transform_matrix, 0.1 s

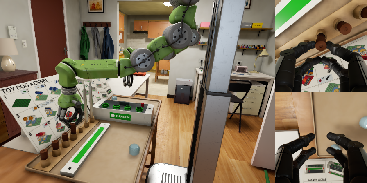R 458 -274 127, 0 0 -100, 0 100 0, 24, tips 18 -20 146, 18 20 147, -18 20 147, -18 -20 146. L 539 349 90, 8 -5 -100, 51 86 0, 18, tips 19 16 146, 18 -18 146, -18 -6 143, -18 7 143. Base. Camera 82 923 453, 23 -93 -29, -97 -25 3
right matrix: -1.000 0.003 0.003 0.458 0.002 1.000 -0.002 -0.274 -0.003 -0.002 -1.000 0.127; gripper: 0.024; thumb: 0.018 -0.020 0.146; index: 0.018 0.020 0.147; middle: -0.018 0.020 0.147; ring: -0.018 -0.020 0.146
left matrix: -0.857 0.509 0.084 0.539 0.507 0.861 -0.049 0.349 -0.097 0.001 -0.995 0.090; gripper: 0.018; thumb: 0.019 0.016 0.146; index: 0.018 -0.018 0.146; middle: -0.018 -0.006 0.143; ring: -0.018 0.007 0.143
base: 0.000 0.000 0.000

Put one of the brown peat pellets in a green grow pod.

right matrix: -1.000 0.003 0.004 0.458 0.002 1.000 -0.001 -0.274 -0.004 -0.001 -1.000 0.127; thumb: 0.018 -0.019 0.147; index: 0.018 0.019 0.147; ring: -0.018 -0.019 0.146
left matrix: -0.857 0.509 0.082 0.536 0.507 0.861 -0.050 0.346 -0.096 -0.001 -0.995 0.112; gripper: 0.003; thumb: 0.019 0.008 0.144; index: 0.018 -0.004 0.141; middle: -0.018 -0.003 0.141; ring: -0.018 0.004 0.142
